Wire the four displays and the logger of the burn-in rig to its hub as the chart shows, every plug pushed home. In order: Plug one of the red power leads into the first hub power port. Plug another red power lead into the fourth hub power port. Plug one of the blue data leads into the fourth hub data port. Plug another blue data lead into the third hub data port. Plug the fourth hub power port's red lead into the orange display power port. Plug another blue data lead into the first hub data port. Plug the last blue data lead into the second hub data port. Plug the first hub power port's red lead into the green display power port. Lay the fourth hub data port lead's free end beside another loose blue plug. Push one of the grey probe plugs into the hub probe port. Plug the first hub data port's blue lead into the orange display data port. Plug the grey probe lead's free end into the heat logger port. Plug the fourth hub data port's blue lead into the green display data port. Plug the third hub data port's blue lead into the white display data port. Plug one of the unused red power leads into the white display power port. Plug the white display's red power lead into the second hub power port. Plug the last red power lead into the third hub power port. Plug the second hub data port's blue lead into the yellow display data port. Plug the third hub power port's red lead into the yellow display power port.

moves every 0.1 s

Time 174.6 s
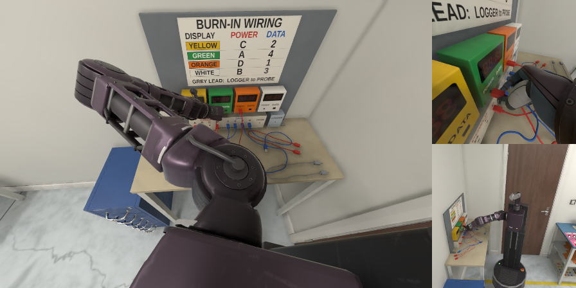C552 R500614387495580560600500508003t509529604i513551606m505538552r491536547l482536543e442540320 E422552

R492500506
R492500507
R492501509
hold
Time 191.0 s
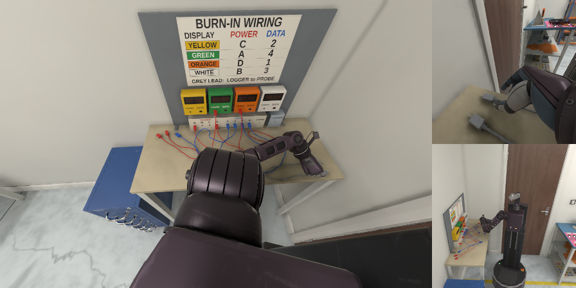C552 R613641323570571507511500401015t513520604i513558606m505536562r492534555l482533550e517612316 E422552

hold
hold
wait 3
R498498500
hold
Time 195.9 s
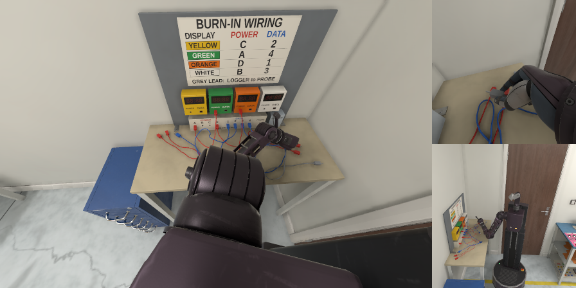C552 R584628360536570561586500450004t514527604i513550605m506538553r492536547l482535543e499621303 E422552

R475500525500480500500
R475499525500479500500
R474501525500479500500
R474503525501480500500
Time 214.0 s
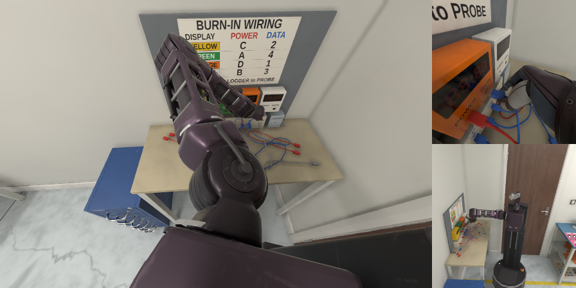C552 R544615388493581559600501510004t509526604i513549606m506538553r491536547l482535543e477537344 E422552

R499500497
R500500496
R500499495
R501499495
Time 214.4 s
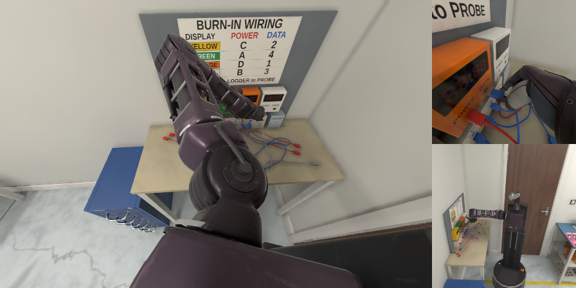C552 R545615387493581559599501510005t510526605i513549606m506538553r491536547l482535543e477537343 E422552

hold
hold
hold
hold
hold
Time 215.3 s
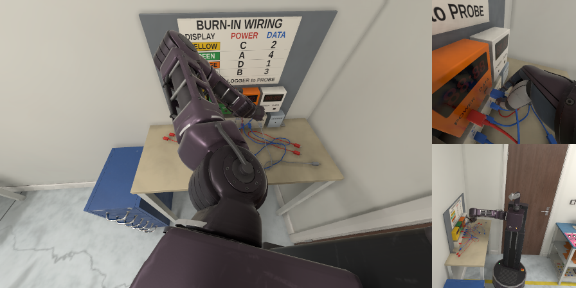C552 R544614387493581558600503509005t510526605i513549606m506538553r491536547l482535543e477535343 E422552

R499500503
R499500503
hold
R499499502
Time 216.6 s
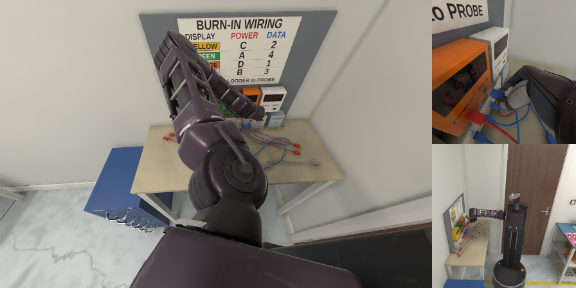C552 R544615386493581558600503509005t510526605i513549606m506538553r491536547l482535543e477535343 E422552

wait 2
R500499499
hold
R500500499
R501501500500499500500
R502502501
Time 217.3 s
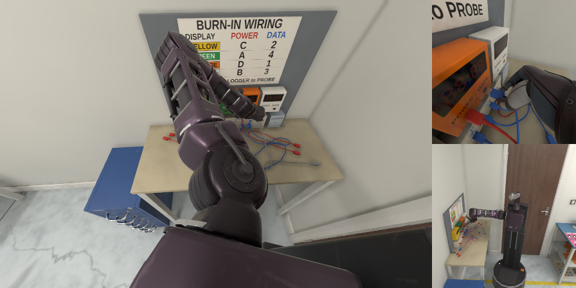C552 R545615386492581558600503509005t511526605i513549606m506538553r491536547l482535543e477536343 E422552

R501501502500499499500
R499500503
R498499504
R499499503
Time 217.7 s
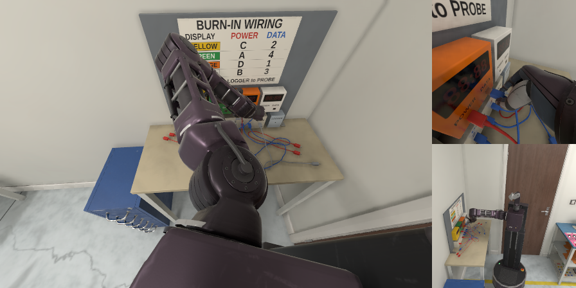C552 R545615388493581558600502510005t511526605i513549606m506538553r491536547l482535543e477536343 E422552

hold
hold
R499499502
R498499504t507531485i506471484
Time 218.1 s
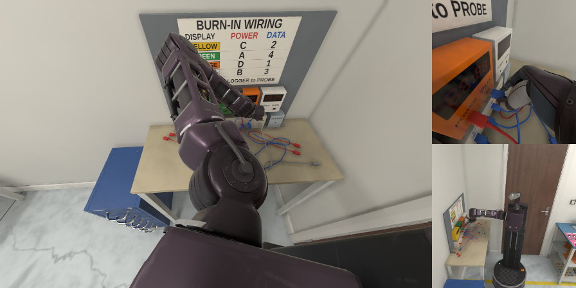C552 R545615389493581558600502510005t510526605i513549606m506538553r491536547l482535543e477536344 E422552

R498499505t507533484i506470483
R497500505i507469482
R496500506
R496500506
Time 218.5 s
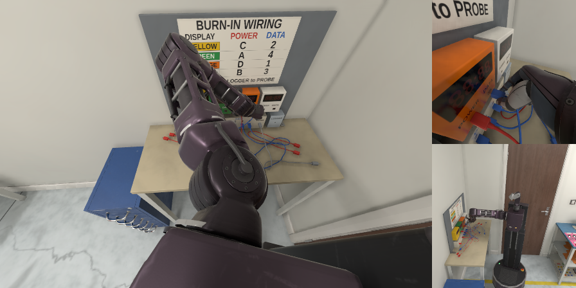C552 R544615390493581558600502509004t509527604i513549606m506538553r491536547l482535543e477536344 E422552

R495500506
R495500508
R495500509
R494500509
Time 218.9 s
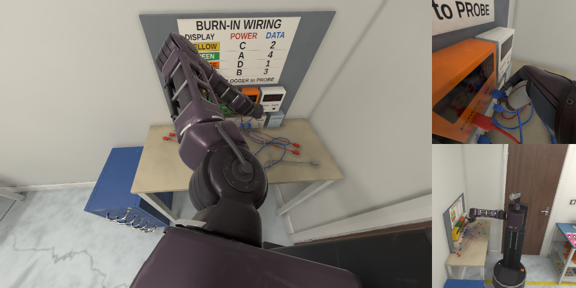C552 R544615391493582557600502509003t508528604i513549606m506538553r491536547l482535543e477536345 E422552

R493501510
R493501511t511531485
Rt509530485
R493500510
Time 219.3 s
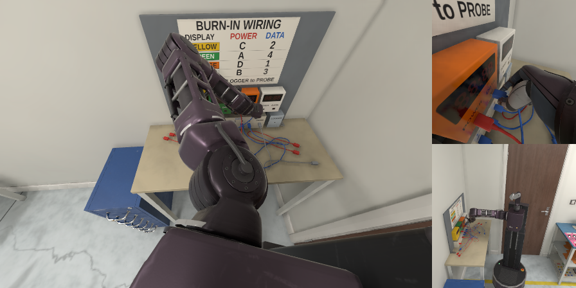C552 R544615392494582557600502508003t507529603i513550606m506538553r491536547l482535543e477537345 E422552

hold
hold
R492501509
R491500509
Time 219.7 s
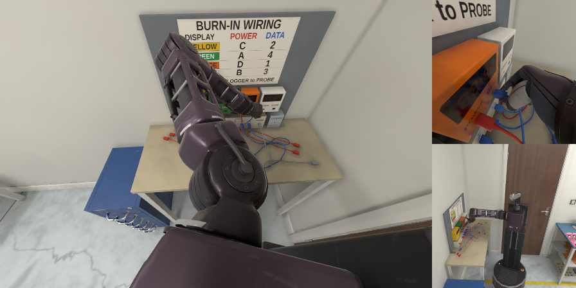C552 R543615392494582557600502508002t506530603i513551606m506538553r491536547l482535543e477536345 E422552

hold
hold
hold
R497500503500499500500t506522491i505473488
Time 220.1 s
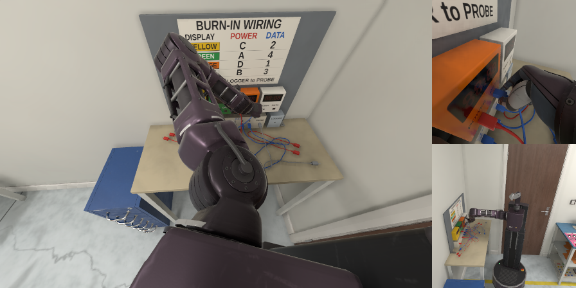C552 R543615393494582558600502508003t507530603i513552606m506538553r491536547l482535543e476536344 E422552

R499500500500500500500t502508498i501490497
R500499500t500499500i500501500
R499497499t500497500i500503500
R500490494t500496500i499505500
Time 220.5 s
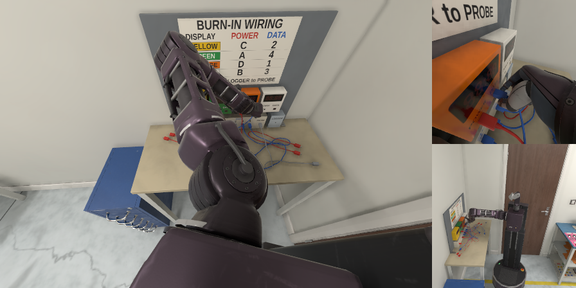C552 R543614391494582557600502508007t507527603i513555607m506538552r491536547l482535543e477536343 E422552

R503483487500501500500t504491501i500508499m500499504r500499503l500500502
R512485479500508500500t504493501i500506499m500499503l500499503
R521493475501514500500t504496501i500502499m500499506r500499506l500498505
R527502474501518499500t503499500m500499506r500499503l500499503
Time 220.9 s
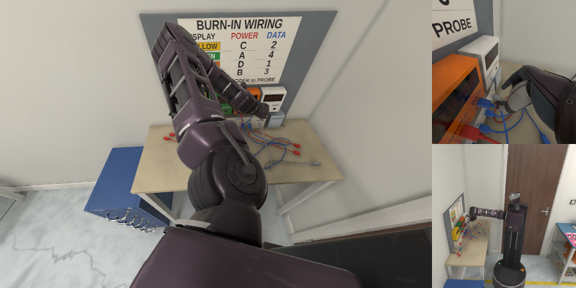C552 R550610383502581558600502495016t511520604i512560605m506537557r492534551l482533547e477531342 E422552

R529506475501519499500t502500500m500500505l500500503
R528508475501519499500i500499500m500500502r500500502
R528509474501520500500m499500502
R528509474501520500500l501500501
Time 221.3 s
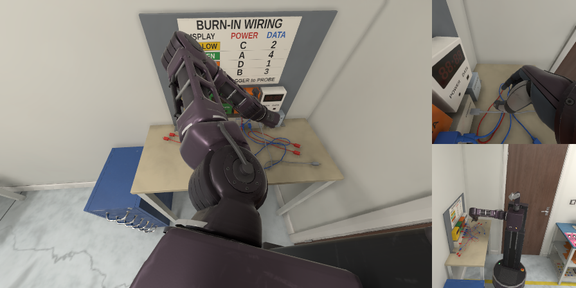C552 R562613373518580557594502467015t512520604i512559605m505536561r492534554l482533549e481536344 E422552

R529509475501519499500r500500502
R528509476501519499500
R528509476500519499500l500499501
R528510475500520499500
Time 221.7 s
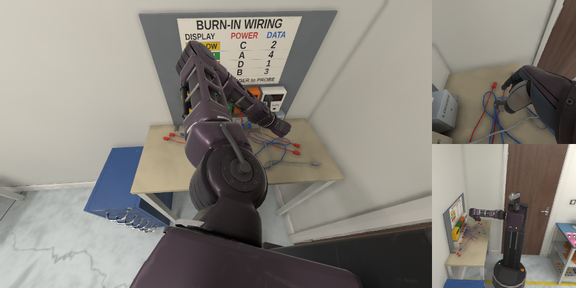C552 R575617363534579550582501443015t512520604i512560605m505536562r492534555l482533550e487541347 E422552

R528509476501519499500
R528509476501519499500
R529509476500519499500
R529509476500520499500
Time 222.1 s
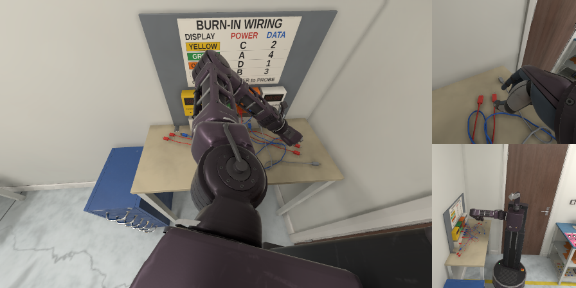C552 R588622353548579539563500422015t512520604i512560605m505536562r492534555l482532550e497547349 E422552

R528509476500520499500
R528508477501519498500
R528509477500518498500e530517498
R528510476500519499500
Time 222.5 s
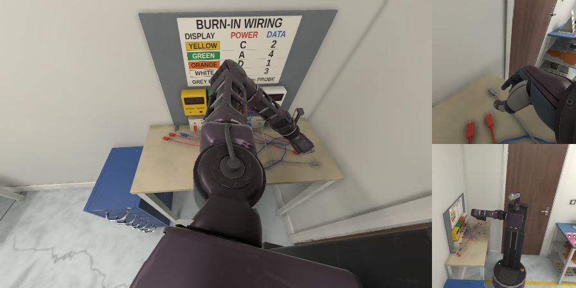C552 R600625343559577524539499408015t512520604i512560605m505536562r492534555l482532550e509552349 E422552

R527512477500519499500
R522521482500515499500
R516531488500510499500
R507530494e534510488
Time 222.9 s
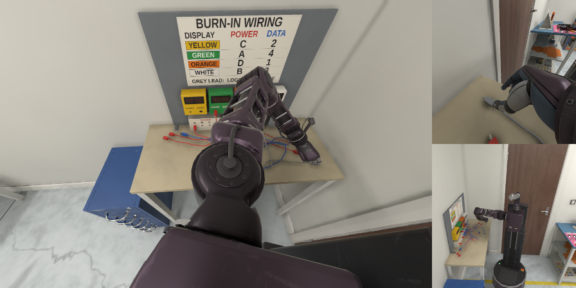C552 R609635336563577512520499402015t512520604i512560605m505536562r492534555l482532550e527555345 E422552

R501522497e517513492
R498511499
R497503499501500500500
hold
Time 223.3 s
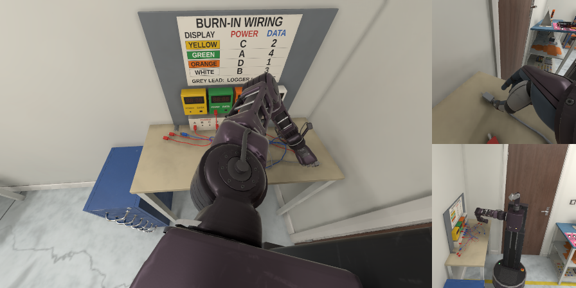C552 R609639335563577513520500402015t512520604i512560605m505536562r492534555l482532550e532558343 E422552

R499499499
hold
hold
R498499500
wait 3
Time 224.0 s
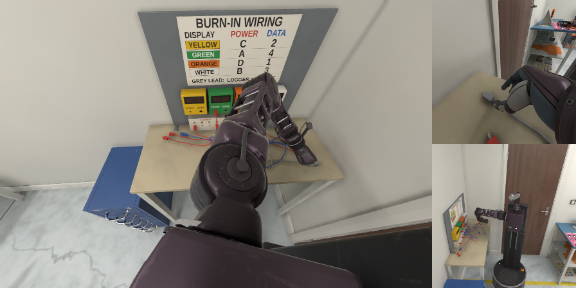C552 R609639336563577513520500402015t512520604i512560605m505536562r492534555l482532550e531558343 E422552

R505503500
R511508501500499499500
R514512502
R513513502
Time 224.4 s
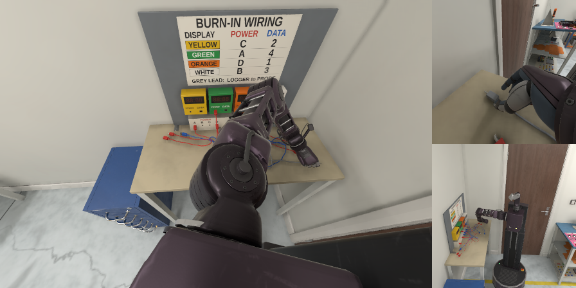C552 R613643336563576513521499402015t512520604i512560605m505536562r492534555l482532550e536561340 E422552

R509512501
R504509500
R501505500
R499501500500499500500
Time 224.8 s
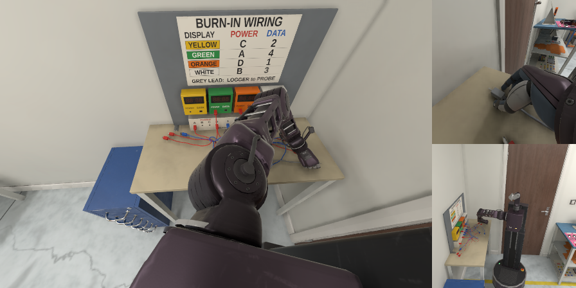C552 R616647337564576513521499402015t513520604i513560605m505536562r492534555l482532550e541565338 E422552

Ri500499500
hold
Rt499504500i500494500
hold
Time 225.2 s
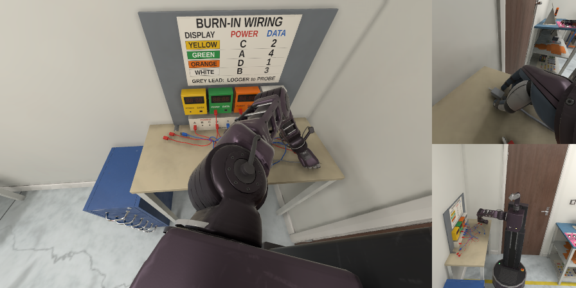C552 R616647337563576513521499402013t513521604i513558606m505536562r492534555l482532550e541565338 E422552

R500500500t499504500i500494500
Rt499504500i500493500
Rt499504500i500493500
Rt499504500i500492499
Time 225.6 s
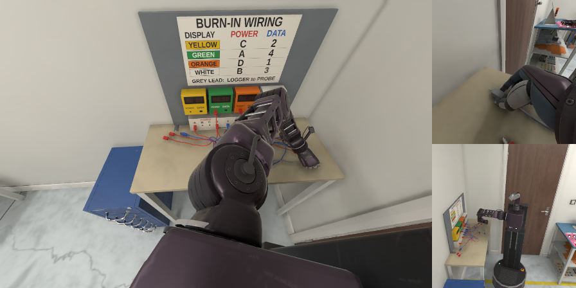C552 R616646337563576513521499402007t513525605i513552606m505536562r492534555l482532550e541565338 E422552

Rt500501500i501495499
Rt500509497i502489496m500500499r500500499l500501499
Rt501517494i503481492m500500497r500500497l501500498
Rt501523491i504477489
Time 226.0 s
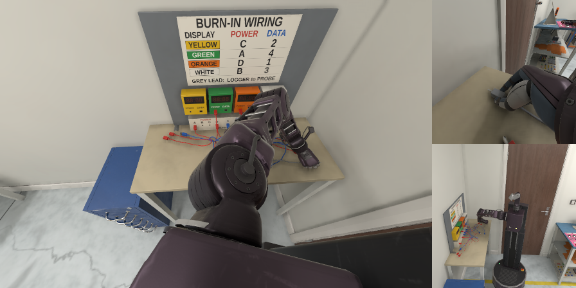C552 R616647337563576513521499402005t513526604i513549605m505536561r492534554l482533549e541565337 E422552

Ri504478490m500500497l501500498
Rm500500497r500500498l501500498
Rr500500498
Rt501521492m500500497r500500498l500500498
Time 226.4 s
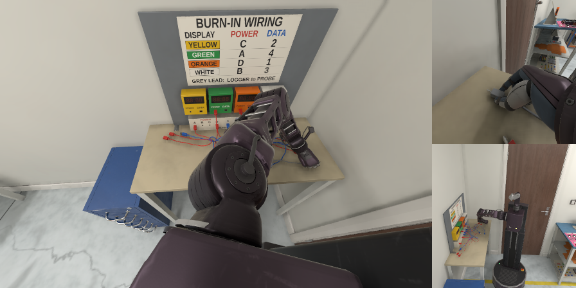C552 R616647337563576514522499402004t514526604i515549606m505536557r492534551l483533547e541565337 E422552

R499498499
R498490499t502521492m501500497r500500498l500500498
R498480499t502519493i502481492r500500498
R498468499t503512497i501488496m500500498r500500498l500501498
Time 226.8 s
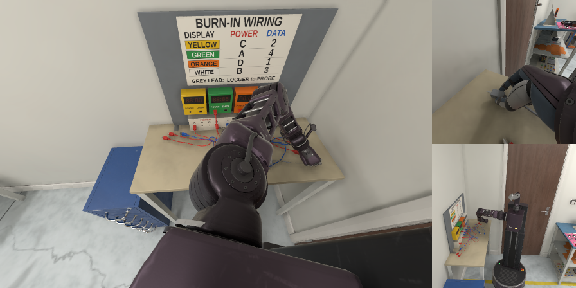C552 R616642337563576514522500402004t512527604i516550606m506536554r492534549l482533545e538562339 E422552

R498460500500499500500t503509497i500490496m500501498r500501498
R495462505500494500500t504510497i500488496
R491472511500488500500t503511497l500501499
R487484515500484500500t502510497i501490496r499501499
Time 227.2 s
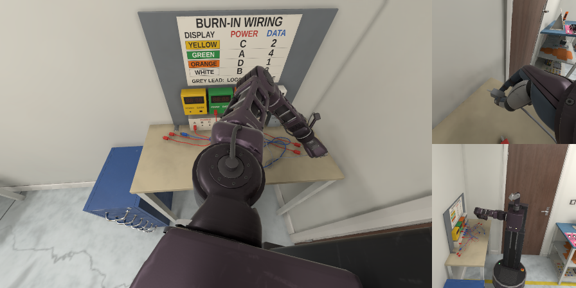C552 R614628341561576521533500406005t514526604i514550606m506537553r492535548l482534543e528555345 E422552

R486493517500482500500
R487498518500481500500l500501500
R487498518500481499500r500501500
R486498518500481499500
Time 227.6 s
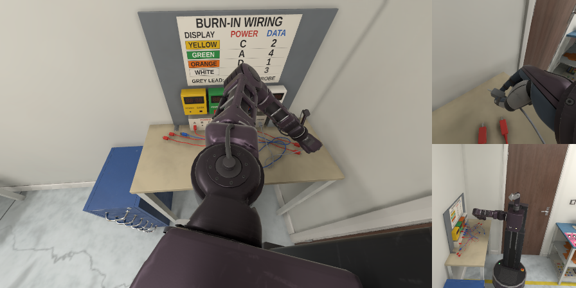C552 R608627349553576537557499418005t514526604i513550605m506537552r491536547l482535543e518554347 E422552

R486499518500481500500
R486499517500481501500
R487499517500481500500e480516500
R487500518500481500500e478520499
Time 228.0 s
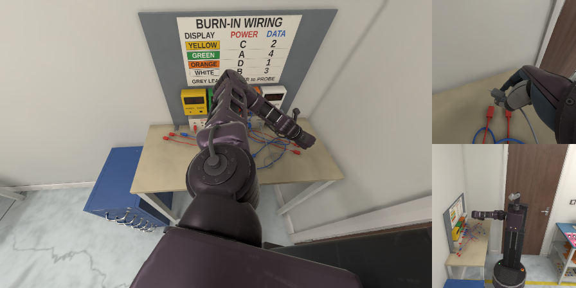C552 R603628357541576550578500437005t514526604i513550605m506537552r491536547l482535543e510559348 E422552

R487500516500482500500e484517499
R487500517500481500500e489511499
R488499518500481500500e493507499
R488498519500481500500e499501500
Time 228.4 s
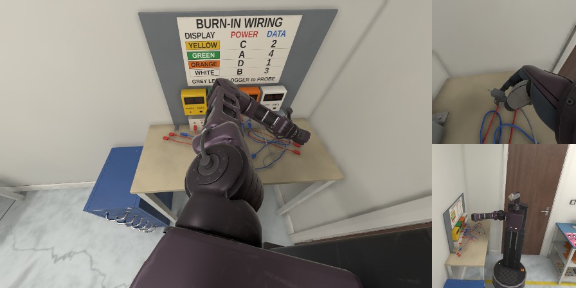C552 R597628365526577558592500460005t514526604i513550605m506537552r491536547l482535543e505564348 E422552

R487498519500481500500e500500500
R487498519500481500500t502511497i502488497e503498500
R487499519501481500500t501510497i501490497e508493501
R488502519501481500500i501489497e514490501
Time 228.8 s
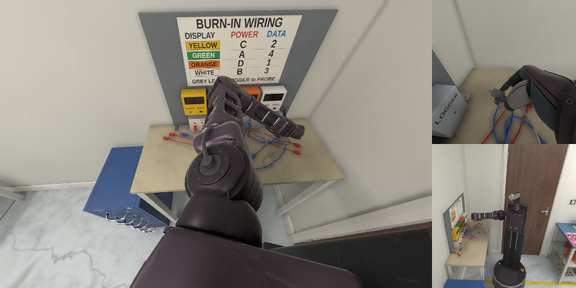C552 R591628374509577564599500486005t514526604i513550606m506537552r491536547l482535543e506562348 E422552

R488505518500481500500t501511497i501488496e519489500
R488507519500481500500t502514496i503486495
R488511519500481500500t501511497i502488496
R490515519500484500500t501513496i502486495
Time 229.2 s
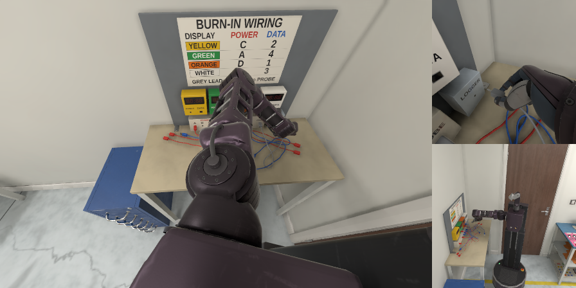C552 R586633382492577563599500513005t514526604i514550606m506537552r491536547l482535543e515557348 E422552

R492517517500488500500t502515495i502483494
R494516513500493500500t502517494i503482493
R497513509t502520492i504480491
R498507505t501518494i503482493
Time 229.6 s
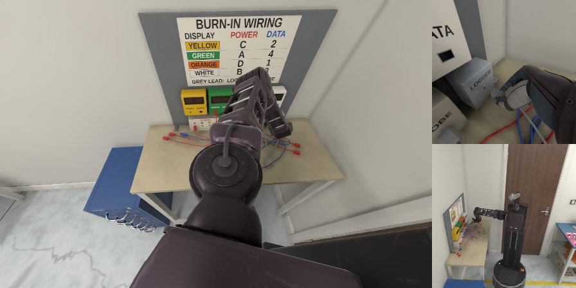C552 R584639388486577563598500522004t514527604i513550606m506537552r491536547l482535543e527555345 E422552

Rt501515495i503484494
Rt501509497i502490496
hold
R499499499
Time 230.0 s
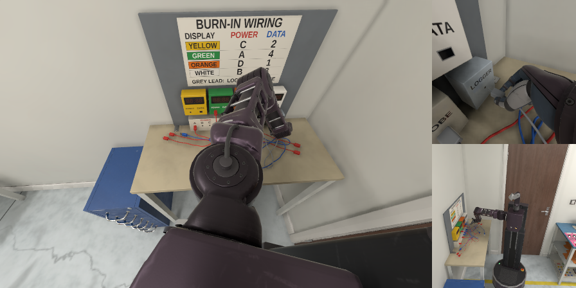C552 R584639388486577562598500522005t514526604i513550605m506537552r491536547l482535543e527556345 E422552

R500498500501498501500i501490497
R500498502501497501500e504503498
R499498503501498500500e501503499
R498498504e500502500
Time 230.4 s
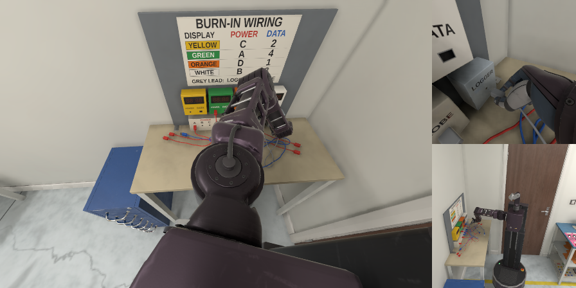C552 R584639389484576563597500524005t514526604i513550606m506537552r491536547l482535543e528556345 E422552

R498498505e500501500
R498499504
R498499502
hold
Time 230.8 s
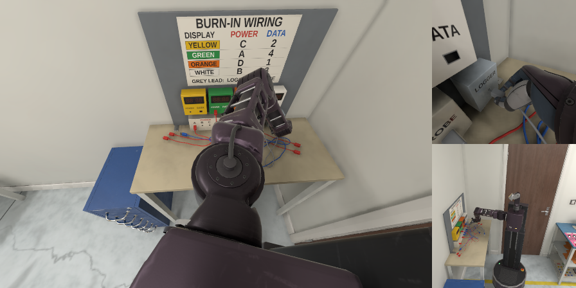C552 R584639391484576563597500524005t514526604i513550606m506537552r491536547l482535543e528556345 E422552

Rt500510497i502489496
hold
Rt500512497i502487496
R498499502t500514496i503485495
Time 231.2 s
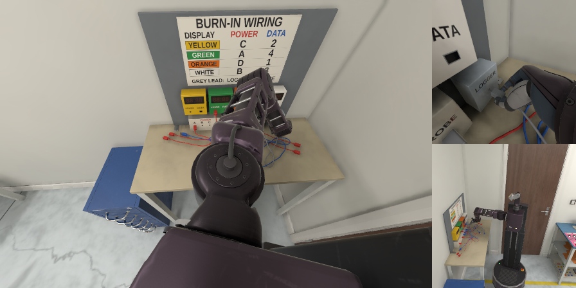C552 R584639391484576563597500524005t514526604i513550606m506537552r491536547l482535543e528556345 E422552

R498499503t500518494i503481493
R497499504t502520492i504478490
R496499505t503523490i505475488
R495499506t504526489i506473486
